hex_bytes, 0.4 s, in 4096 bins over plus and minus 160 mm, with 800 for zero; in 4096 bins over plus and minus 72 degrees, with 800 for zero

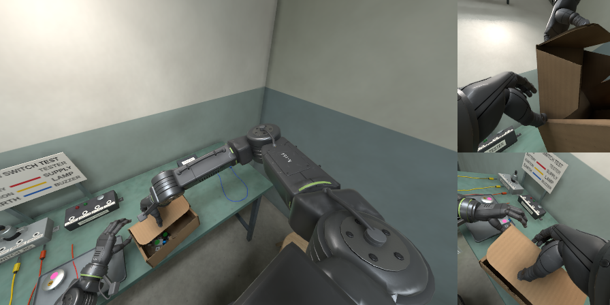R -256 502 256, -5 97 -22, -84 8 54, 62, tips 13 3 106, 18 77 106, 3 79 105, -11 75 102, -23 75 92. L -363 571 248, 22 52 82, 14 82 -56, 45, tips 13 -11 104, 17 -69 106, 3 -69 105, -11 -70 102, -23 -71 92. Base. Camera 1504, 0 64 77, 100 0 0

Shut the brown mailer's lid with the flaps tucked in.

8057C086774A7F87E84968008008008007F27FD8008008008017EE8008087EB80C8008008008008008003E07FE81D7FE800800800800800800800800800800800800800800800
